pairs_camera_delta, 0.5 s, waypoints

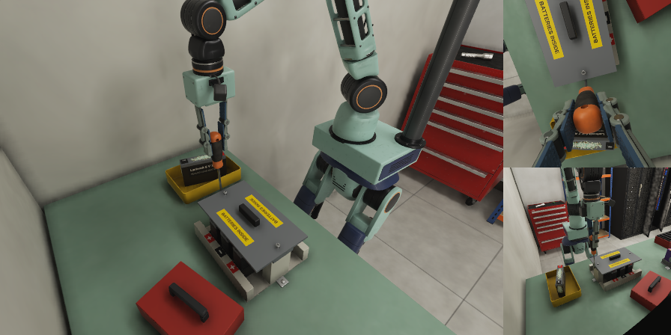R -90 -58 692, 0 79 61, -80 37 -48, 31. Base. Camera 636, 0 -80 -61

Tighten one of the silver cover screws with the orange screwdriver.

position x=-1 y=-35 z=-23 rotation rx=-0.6 ry=-15.6 rz=-12.4 grip=-31 | base forward=+0 left=+0 turn_left=+0.0
